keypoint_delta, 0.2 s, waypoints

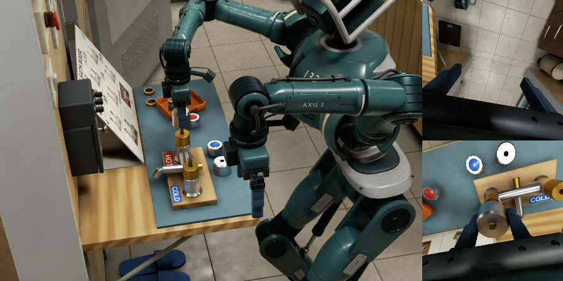R -125 1092 1596, -1 100 -1, 17 0 -98, 50. L 39 867 1015, 0 100 0, 19 0 -98, 110. Base. Camera 1263, -2 59 81, 100 4 0

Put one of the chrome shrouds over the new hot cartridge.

R499502500502500491499500511 L500500500 B500500500
